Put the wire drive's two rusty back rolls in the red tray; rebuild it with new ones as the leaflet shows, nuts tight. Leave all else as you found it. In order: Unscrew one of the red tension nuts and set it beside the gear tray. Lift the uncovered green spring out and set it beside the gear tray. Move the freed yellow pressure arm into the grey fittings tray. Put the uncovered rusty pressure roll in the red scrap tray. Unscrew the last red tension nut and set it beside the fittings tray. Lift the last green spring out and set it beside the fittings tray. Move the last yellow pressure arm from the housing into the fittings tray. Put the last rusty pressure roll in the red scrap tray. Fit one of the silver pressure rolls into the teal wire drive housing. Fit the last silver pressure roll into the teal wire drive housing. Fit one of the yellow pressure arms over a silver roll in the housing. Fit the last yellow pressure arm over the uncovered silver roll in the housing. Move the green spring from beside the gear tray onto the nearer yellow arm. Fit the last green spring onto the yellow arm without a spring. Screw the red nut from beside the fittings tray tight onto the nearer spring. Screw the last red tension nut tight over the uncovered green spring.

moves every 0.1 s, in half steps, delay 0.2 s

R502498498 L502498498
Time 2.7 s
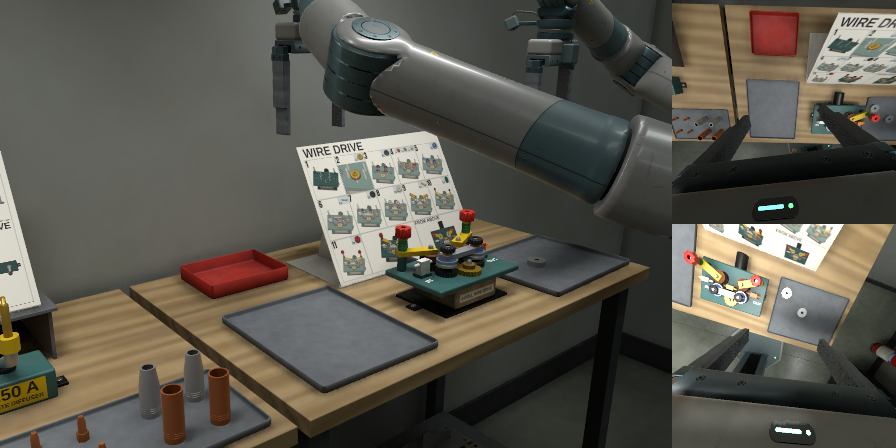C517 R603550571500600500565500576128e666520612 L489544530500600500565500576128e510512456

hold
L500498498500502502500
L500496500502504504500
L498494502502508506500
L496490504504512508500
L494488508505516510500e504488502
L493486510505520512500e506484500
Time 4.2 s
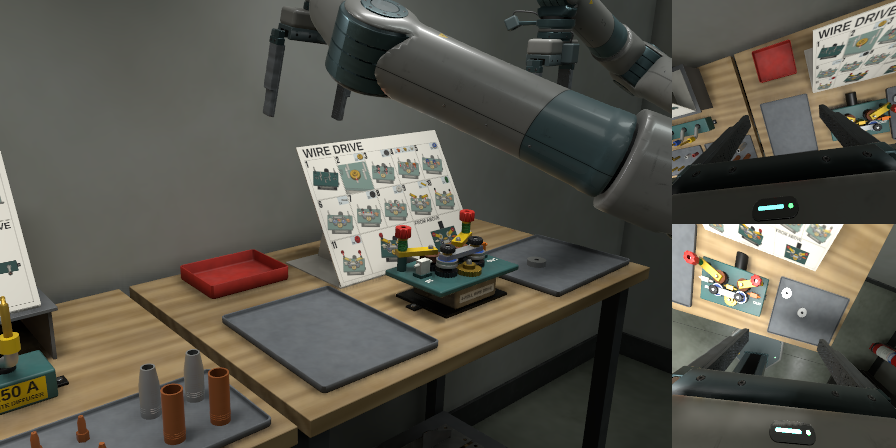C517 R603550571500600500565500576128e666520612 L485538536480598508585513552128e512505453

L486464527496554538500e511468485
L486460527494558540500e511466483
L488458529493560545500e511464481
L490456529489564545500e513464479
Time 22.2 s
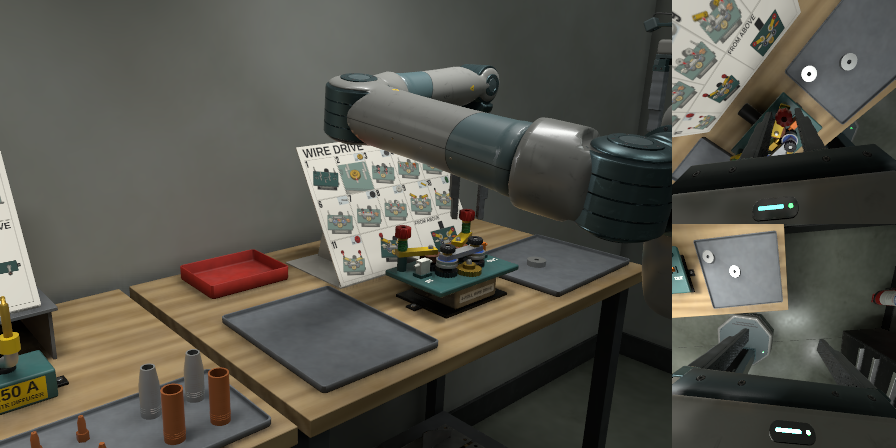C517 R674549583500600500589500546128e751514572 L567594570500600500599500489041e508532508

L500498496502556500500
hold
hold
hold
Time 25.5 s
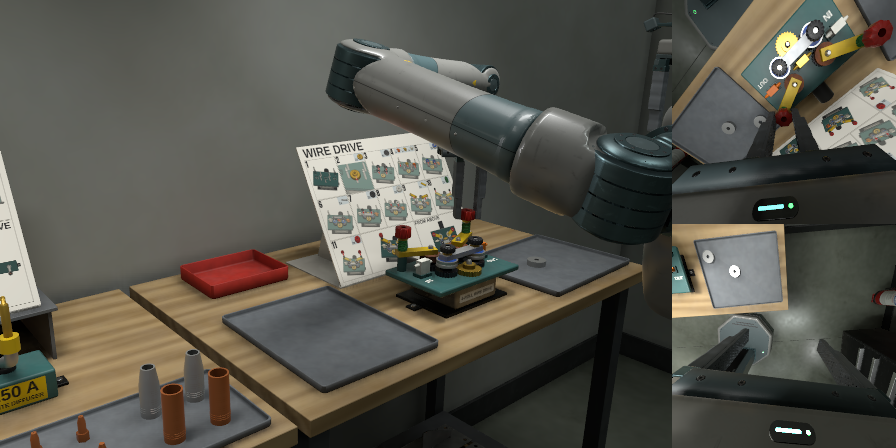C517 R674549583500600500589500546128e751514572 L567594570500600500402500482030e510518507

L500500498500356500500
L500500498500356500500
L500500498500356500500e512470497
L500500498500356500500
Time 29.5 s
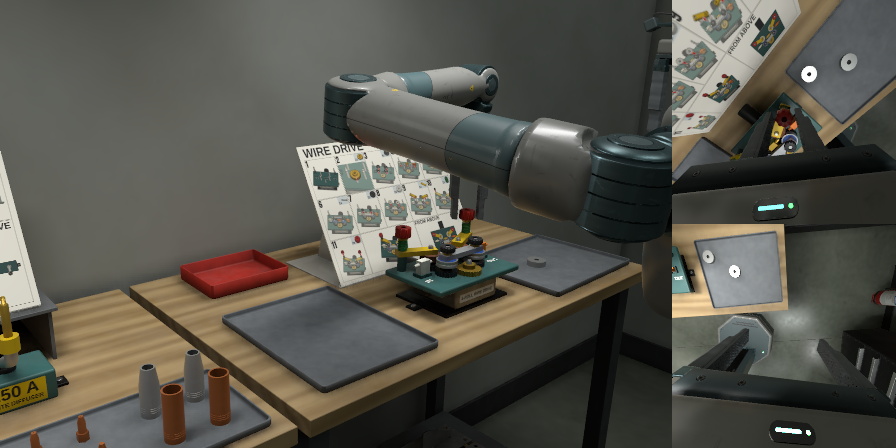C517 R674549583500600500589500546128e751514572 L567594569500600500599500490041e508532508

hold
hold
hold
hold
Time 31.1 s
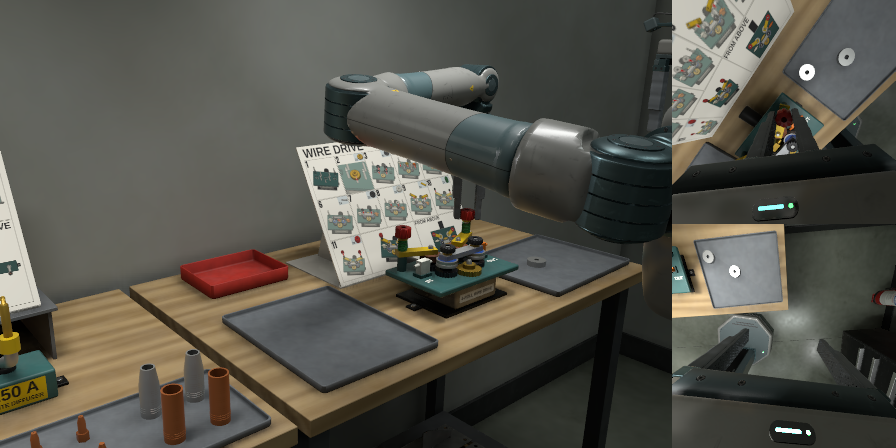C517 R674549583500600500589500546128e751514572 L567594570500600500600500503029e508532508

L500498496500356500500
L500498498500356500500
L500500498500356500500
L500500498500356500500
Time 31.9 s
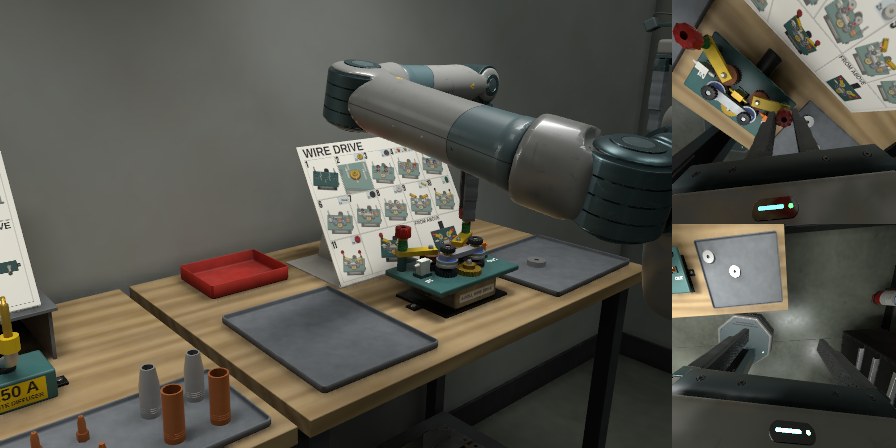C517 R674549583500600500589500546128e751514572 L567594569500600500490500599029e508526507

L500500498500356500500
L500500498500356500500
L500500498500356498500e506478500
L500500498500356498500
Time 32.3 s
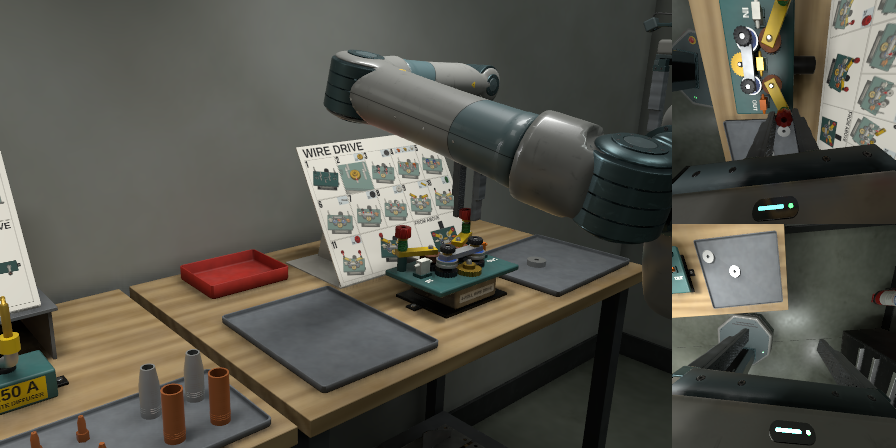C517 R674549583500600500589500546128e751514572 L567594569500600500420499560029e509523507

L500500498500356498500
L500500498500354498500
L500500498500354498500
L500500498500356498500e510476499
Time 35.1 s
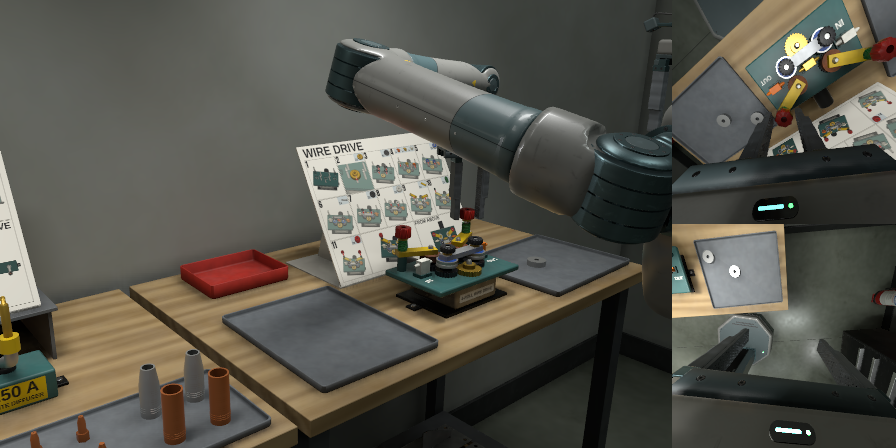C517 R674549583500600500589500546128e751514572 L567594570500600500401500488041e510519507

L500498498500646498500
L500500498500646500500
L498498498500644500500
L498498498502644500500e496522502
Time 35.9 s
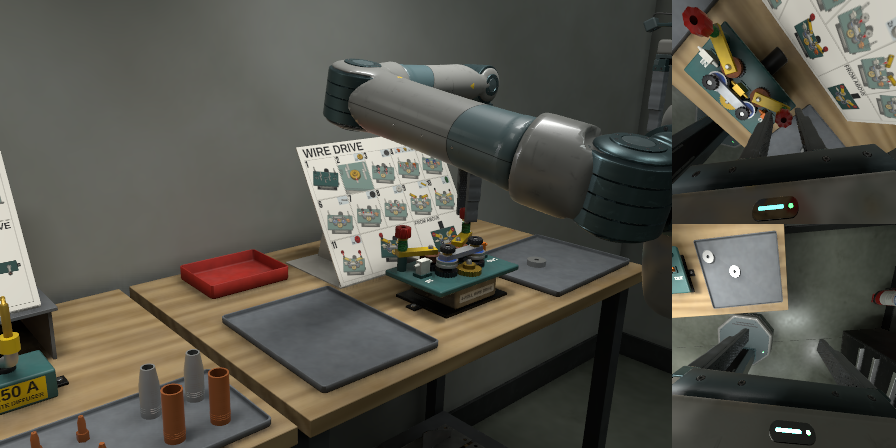C517 R674549583500600500589500546128e751514572 L567594569500600500497500600041e508526508

L500498498500644500500
L500498498500646500500
L500500496500646500500
L498500496500646500500
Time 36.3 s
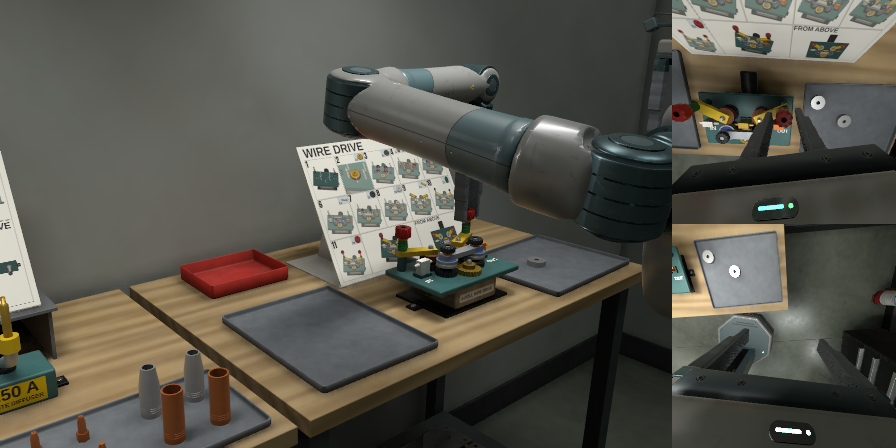C517 R674549583500600500589500546128e751514572 L567594570500600500571500570041e508529508

L498498498500646500500e500512502
L500498498500644500500
L500498498500638500500
L500498496500600500500
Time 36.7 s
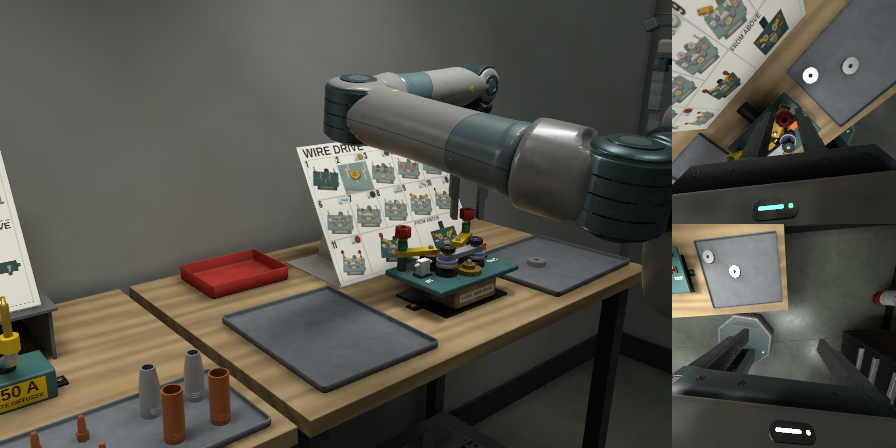C517 R674549583500600500589500546128e751514572 L567594570500600500600500495041e508532508

hold
hold
hold
hold
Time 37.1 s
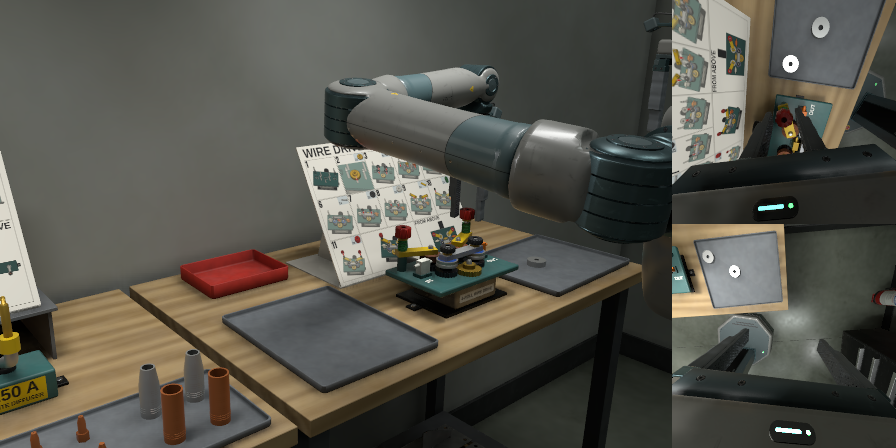C517 R674549583500600500589500546128e751514572 L567594569500600500584500445041e508533509

hold
L500498498500500500460
hold
hold
hold
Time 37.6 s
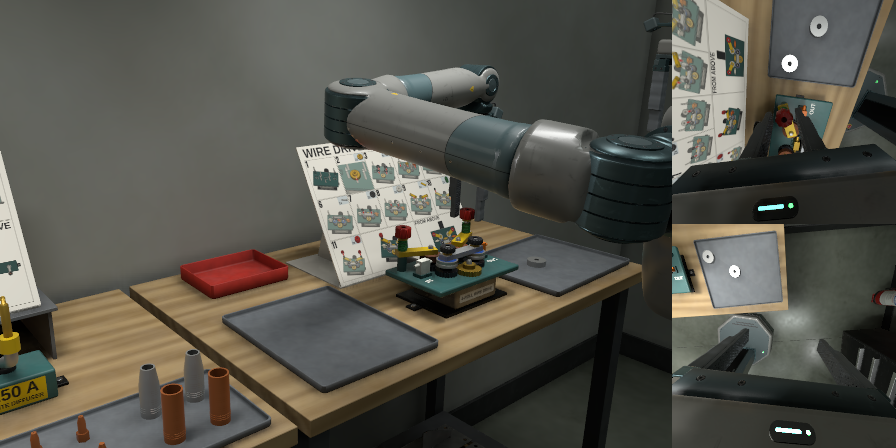C517 R674549583500600500589500546128e751514572 L567594569500600500583500444030e508533509

L498498498500476500500
L498498498500432500500
L498498498500392500500
L498498498500368500500e500486498
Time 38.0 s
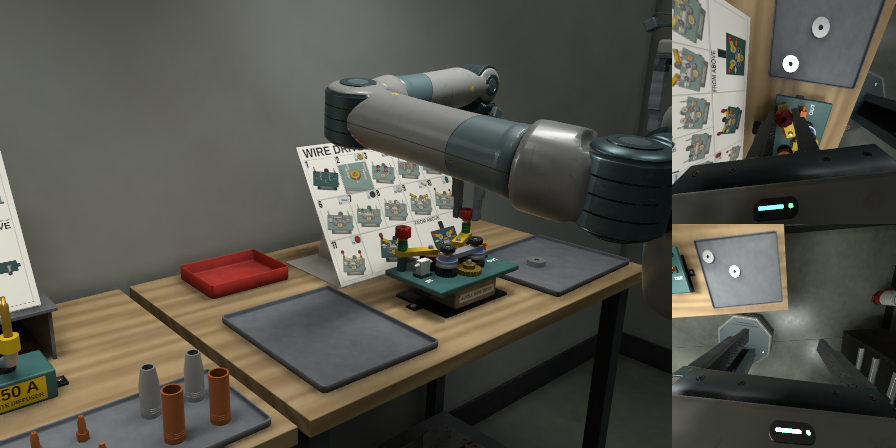C517 R674549583500600500589500546128e751514572 L567594569500600500587500450030e508533509

L498498498500360500500
L498498498500356500500
L498498498500354500500
L498498498500354500500
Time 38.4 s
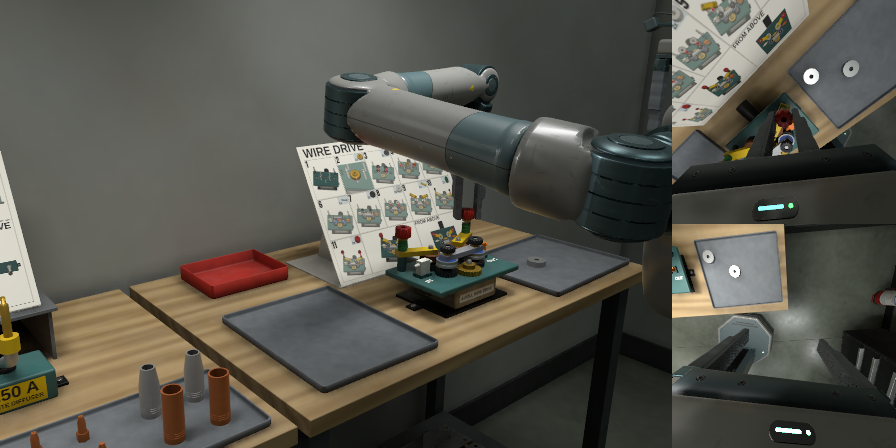C517 R674549583500600500589500546128e751514572 L567594569500600500598500520030e508531508

L498500498500354500500e504482500
L498500498500356500500
L498500498500356500500
L498500498498356500500
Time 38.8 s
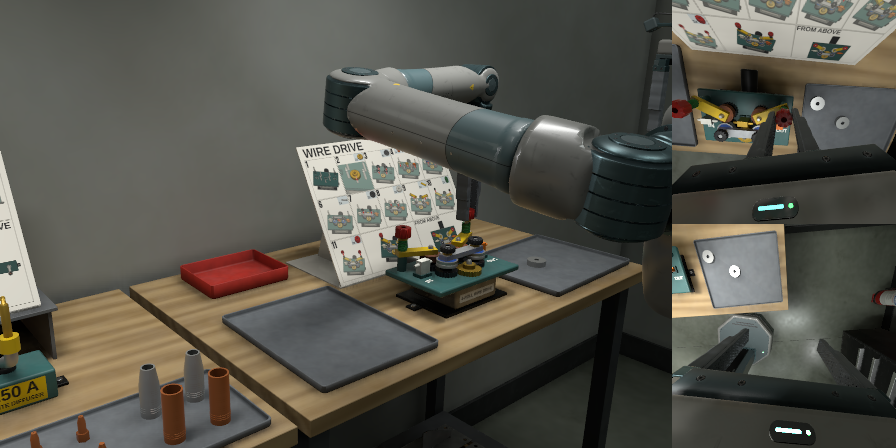C517 R674549583500600500589500546128e751514572 L567594569500600500552500586030e508529508

L498500498498354500500
L498500498498354500500e506482502
L498500498500354500500
L498500498500356500500
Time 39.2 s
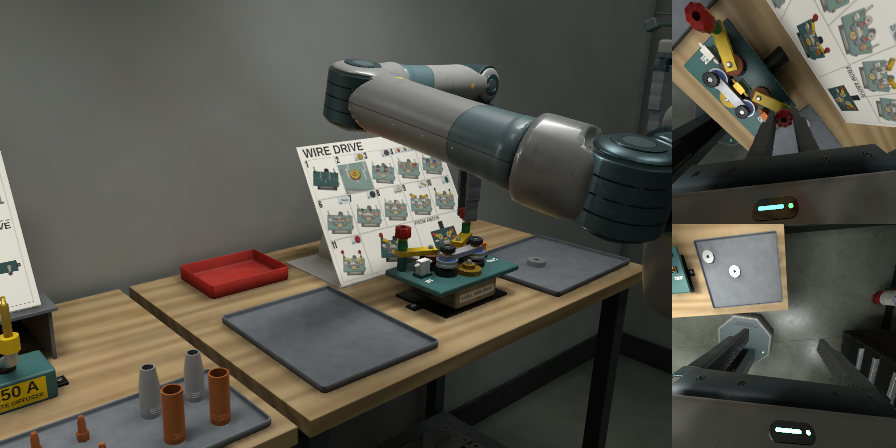C517 R674549583500600500589500546128e751514572 L567594569500600500473500596030e508526507

L498500498500356500500e506478500
L498500498500356500500
L500500498500354500500
L500500498500354500500
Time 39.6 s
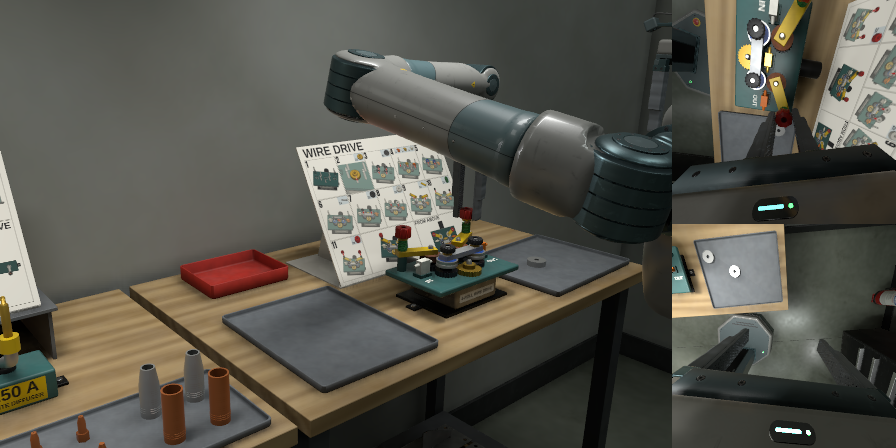C517 R674549583500600500589500546128e751514572 L567594569500600500411500546030e509523507

L500500498500354498500e508476500
L500500498500356498500
L500500498500356498500
L500500498500356500500
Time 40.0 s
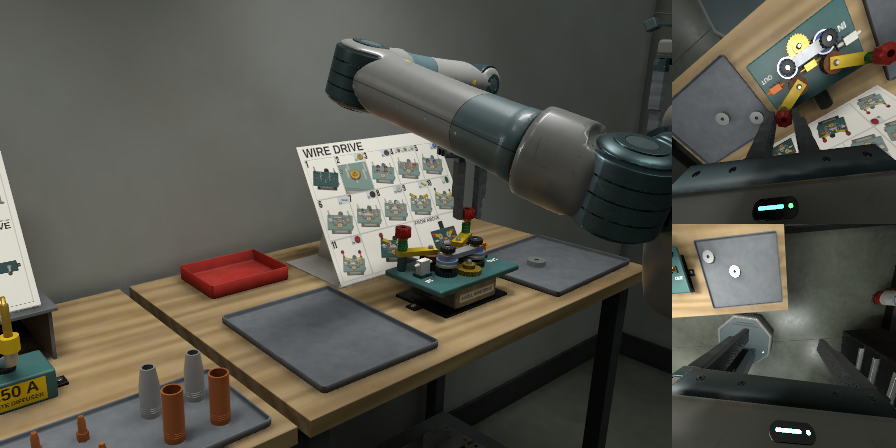C517 R674549583500600500589500546128e751514572 L567594569500600500406500465030e510519507

L500500498500356500500
L500500498500356500500e512472499
L500500498500354500500
L500500496500354500500
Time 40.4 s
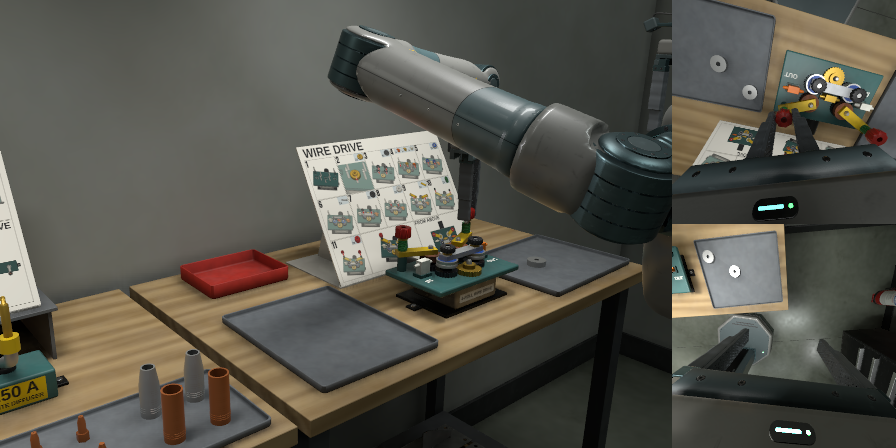C517 R674549583500600500589500546128e751514572 L567594569500600500461500408030e511514506

L500498496500380500500
L498494498500424500500
L498486498
L500472498
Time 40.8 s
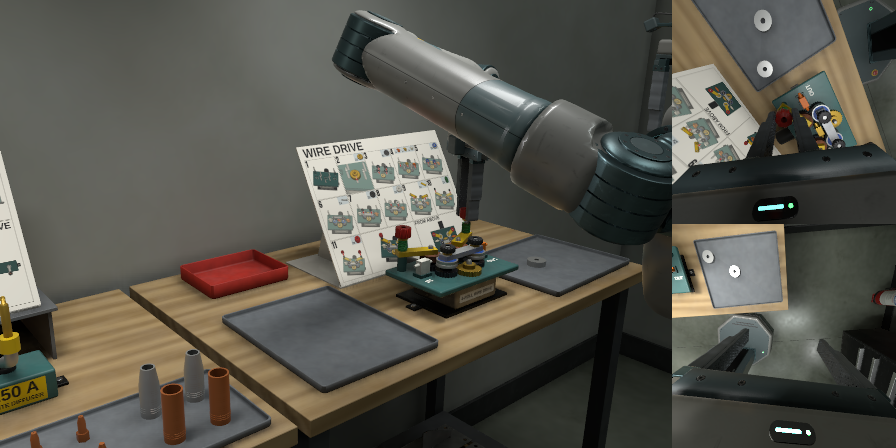C517 R674549583500600500589500546128e751514572 L567594569500600500535500406030e513509506

L500470498
L500476496
hold
hold
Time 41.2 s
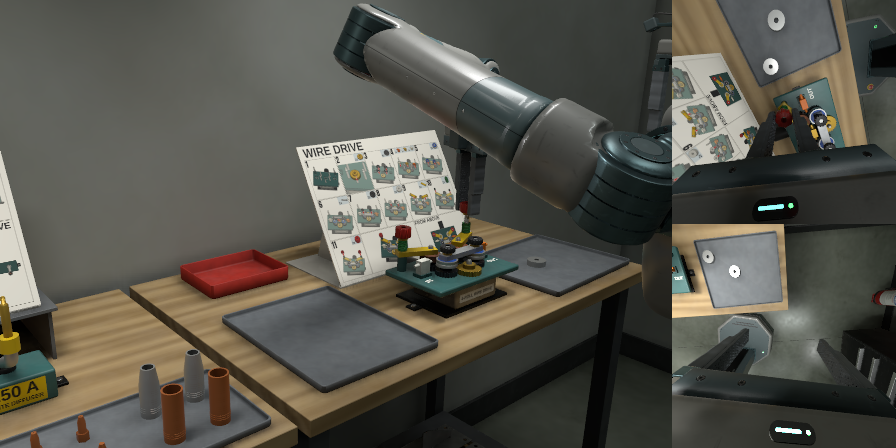C517 R674549583500600500589500546128e751514572 L567590570500600500544500410030e514507505

hold
L512484497500506500500
L528474498500512500500
L558492501500522500500
L586528501500530500500
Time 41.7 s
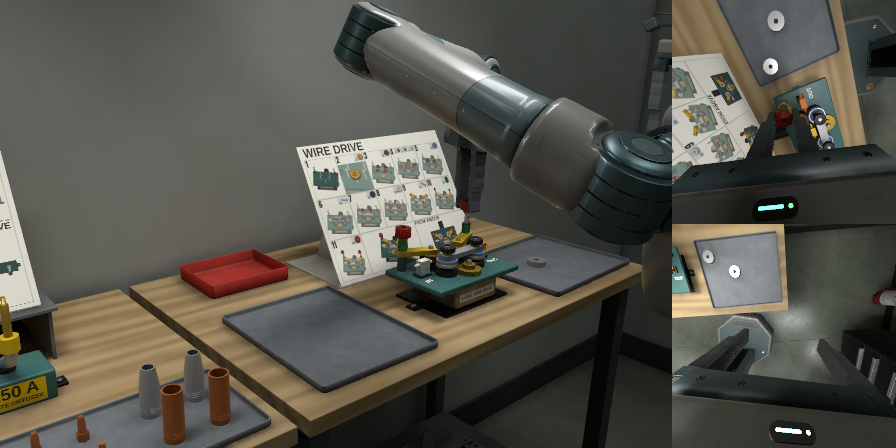C517 R674549583500600500589500546128e751514572 L567589569500600500543500410030e514506505

L602568500500536500500
L606594502502540498500
L598612500502542498500
L588622499502542498500e554570565
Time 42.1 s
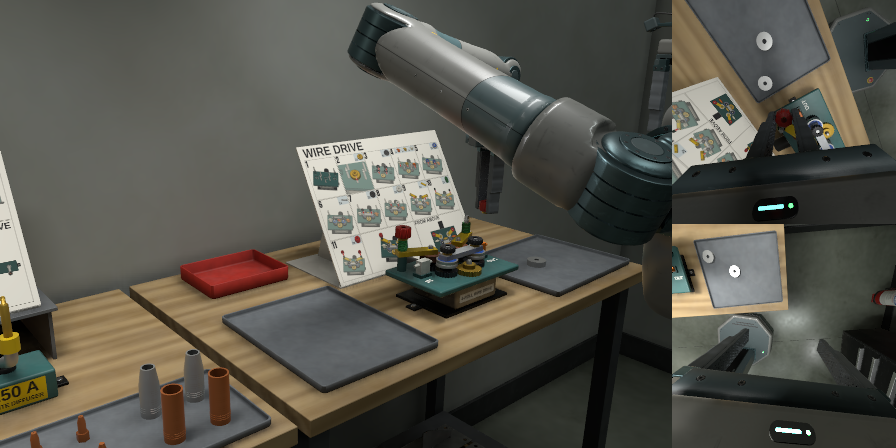C517 R674549583500600500589500546128e751514572 L579591570499600499529500404030e520507511

L570620498502538498500
L552612497502534500500
L532590498502526500500
L516566497502518500500
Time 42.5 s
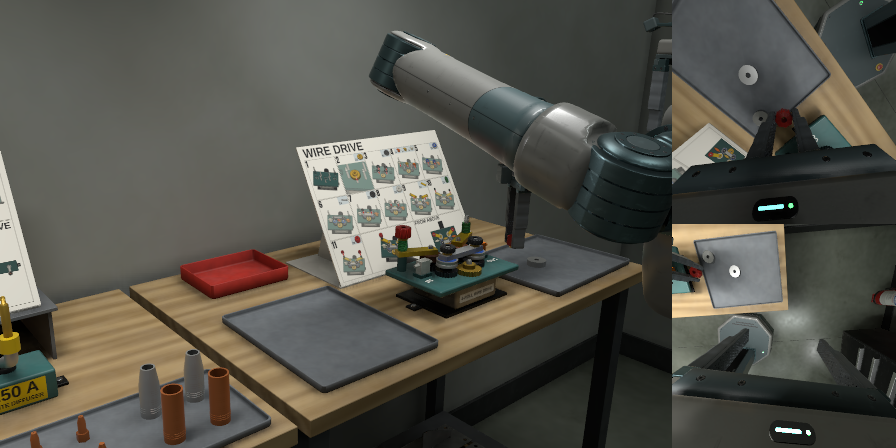C517 R674549583500600500589500546128e751514572 L594611570500600499506499400030e529517522

L508538498
hold
L500504498500502500500
hold
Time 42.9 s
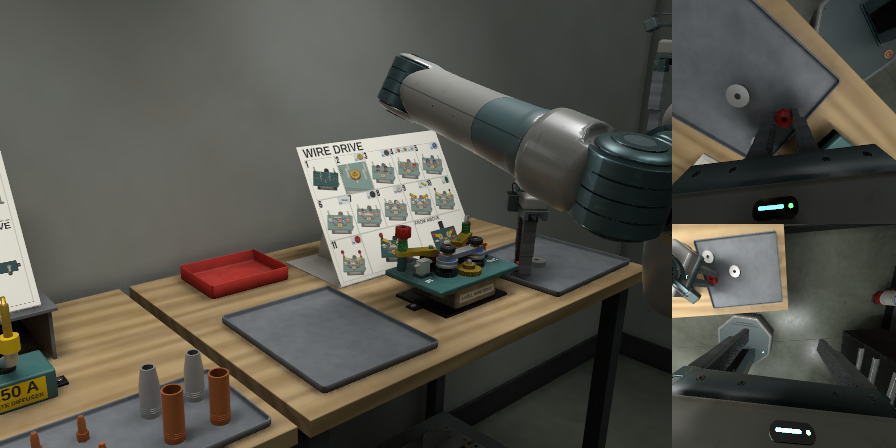C517 R674549583500600500589500546128e751514572 L598624570500600500494500400030e532526526

hold
hold
L500498498500500500515
L500498496500500500512
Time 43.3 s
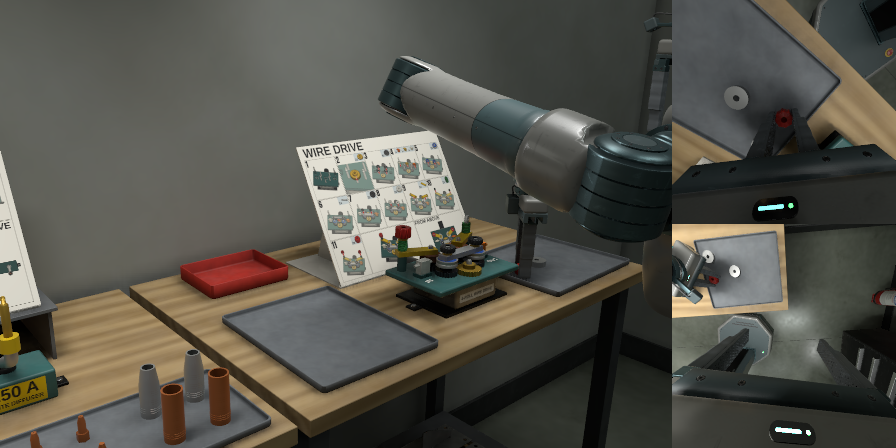C517 R674549583500600500589500546128e751514572 L599624570500600500493500400030e532526526

hold
hold
L498484498500502500500
L498460498500508500500
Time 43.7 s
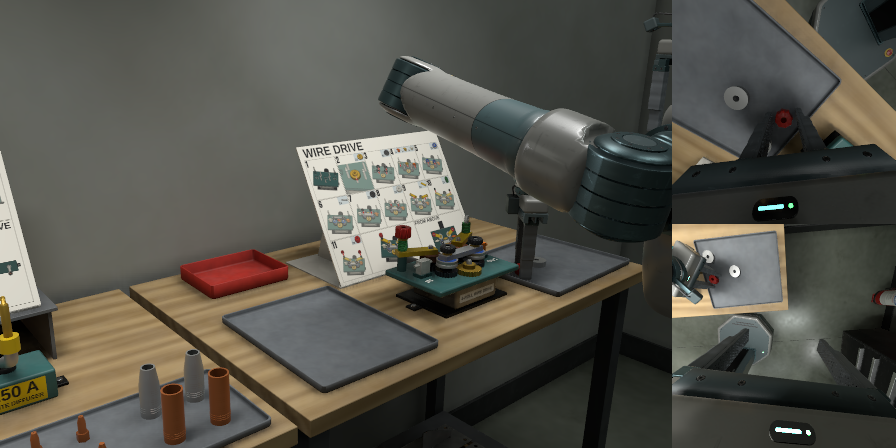C517 R674549583500600500589500546128e751514572 L599624570500600500493500400042e533526526

L496436498500530500500
L496420498500566498503
L492414496500596498497
L486412497500612500500
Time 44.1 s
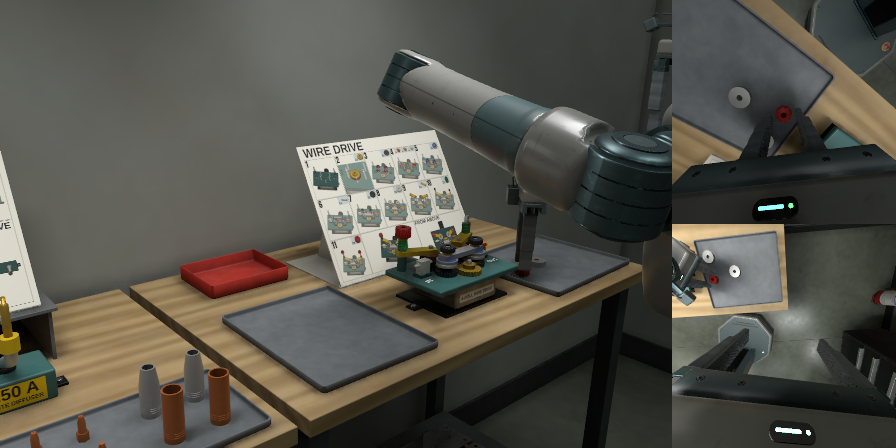C517 R674549583500600500589500546128e751514572 L598618570500600500484500401042e532523525

L476416495502618500495
L468418496500620500505
L458424494500622500490
L448428497500622500500
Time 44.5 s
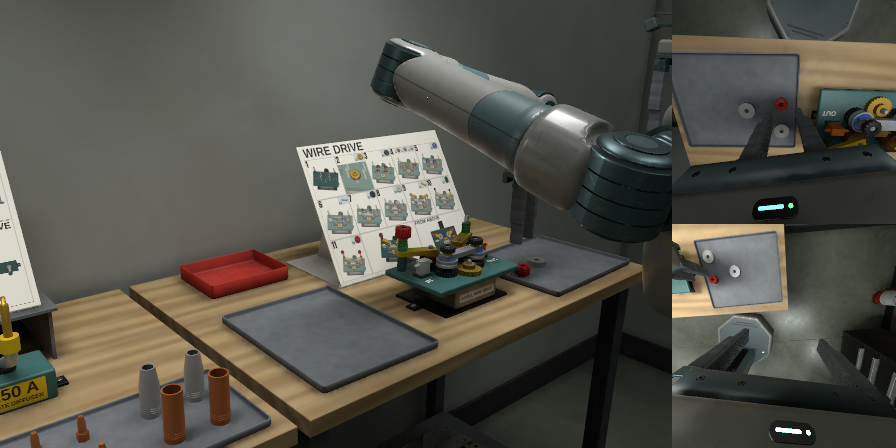C517 R674549583500600500589500546128e751514572 L596604570500600500429500429040e529519522

L440438495500622500500
L432446496500620500500e458498466
L426458494500622500500
L420468495500622500500
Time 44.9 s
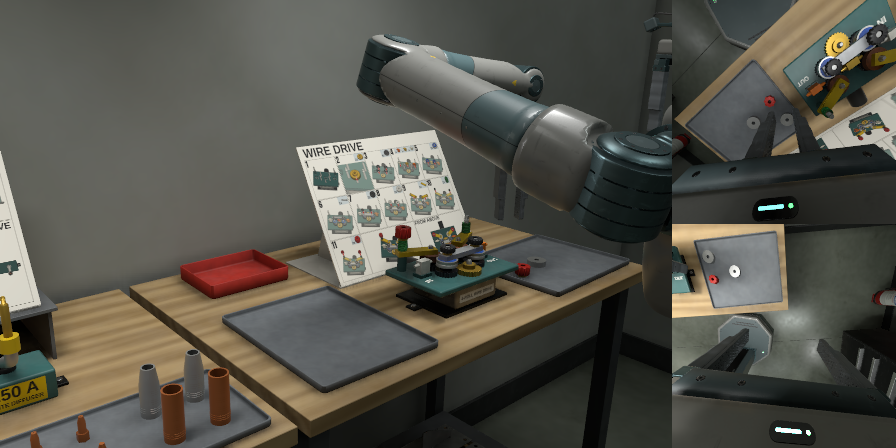C517 R674549583500600500589500546128e751514572 L587593570500600500400500491032e522517517

L417484493500622500500
L417500493500620500505
L432524494500604500500
L454550495500576500497
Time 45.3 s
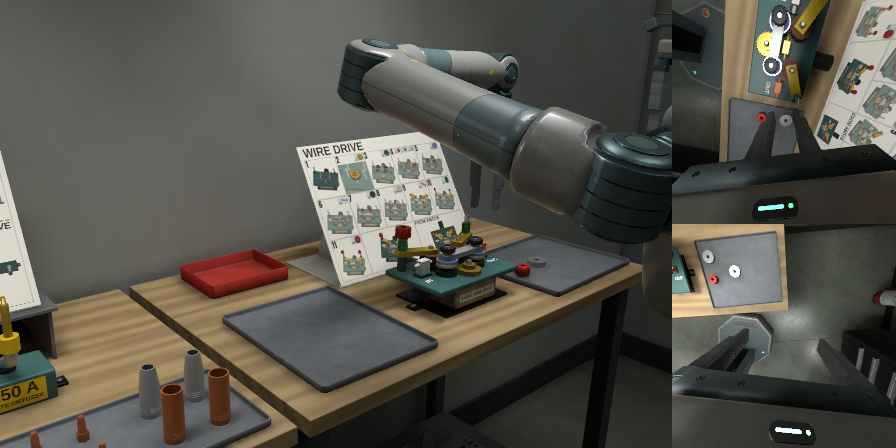C517 R674549583500600500589500546128e751514572 L575588570500600500417500556033e514519511

L478562497500548500500
L492562496
L496546498
hold
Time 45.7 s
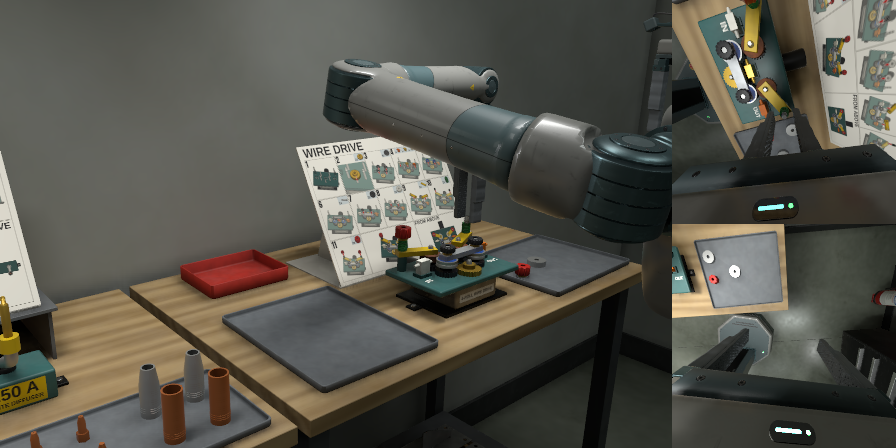C517 R674549583500600500589500546128e751514572 L567596569501600500448501585034e508526508

hold
hold
hold
L500498498500500500466
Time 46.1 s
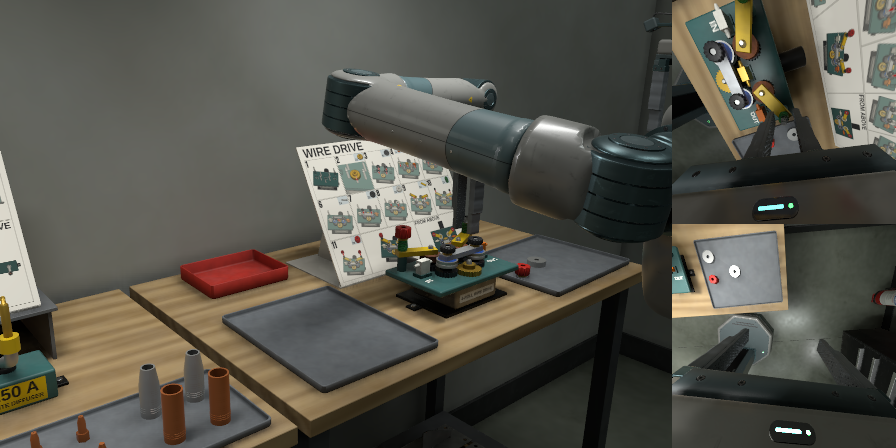C517 R674549583500600500589500546128e751514572 L567600569500600500450501586034e508530508

hold
hold
L500498496
L500494496e502492500
L500476496
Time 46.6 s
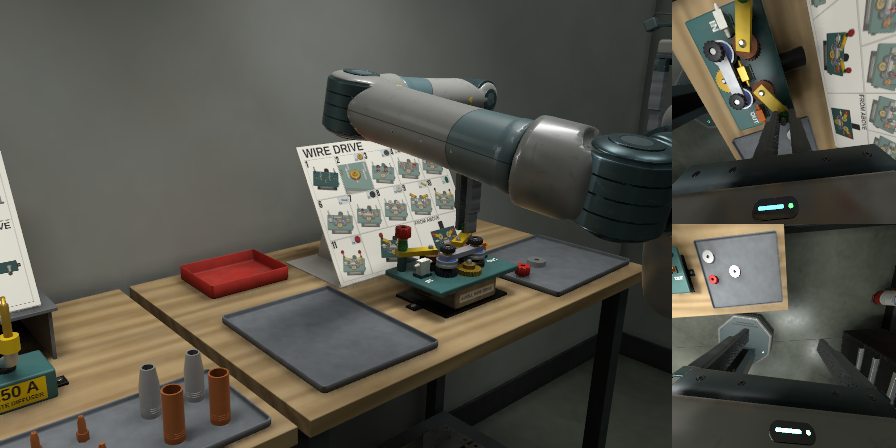C517 R674549583500600500589500546128e751514572 L567600569500600499450501586017e508530508

L500456498
L500442498
L500442498
L500458496
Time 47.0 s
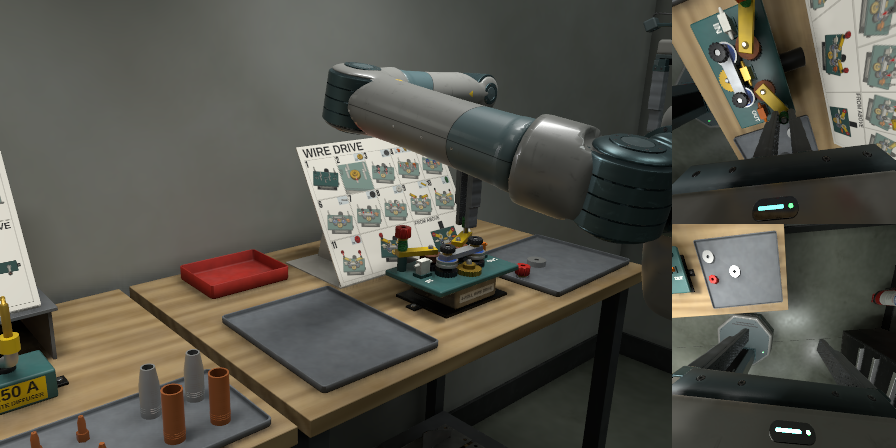C517 R674549583500600500589500546128e751514572 L567596569500600500450501586017e508527508

hold
hold
hold
hold
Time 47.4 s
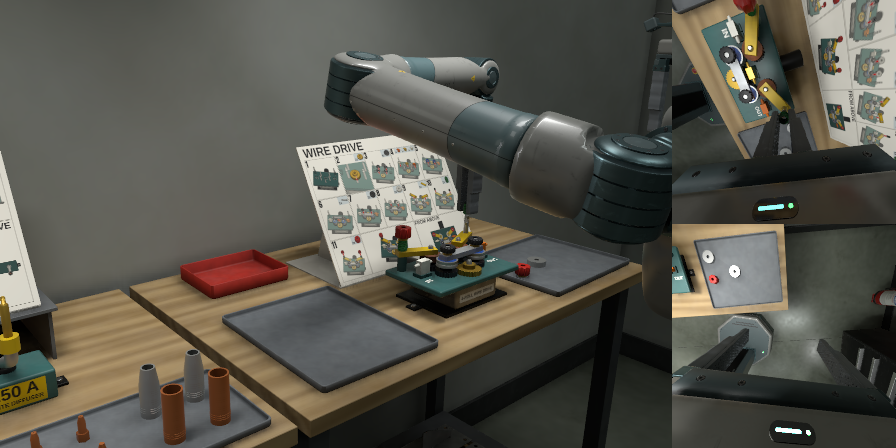C517 R674549583500600500589500546128e751514572 L567590569500600500450501586017e509523507

L516484493
L537478486
L575498478
L606532468
L624566463
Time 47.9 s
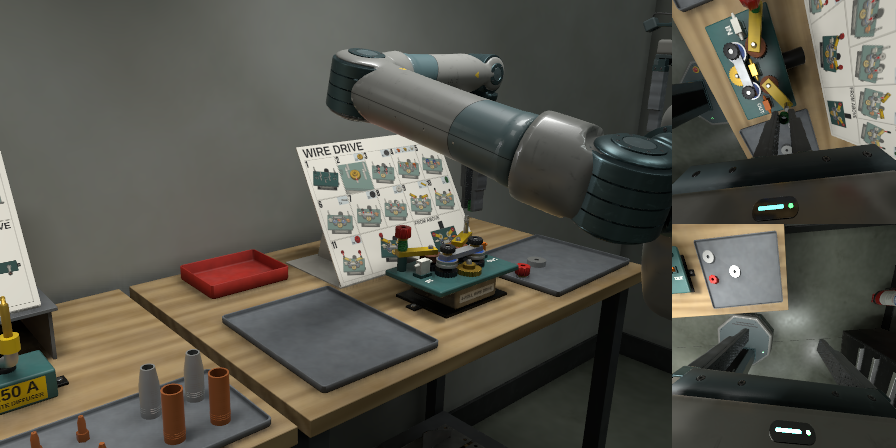C517 R674549583500600500589500546128e751514572 L570588568500600500450500586017e510522508

L628588463
L622604463
L616612463e566558560
L604612466
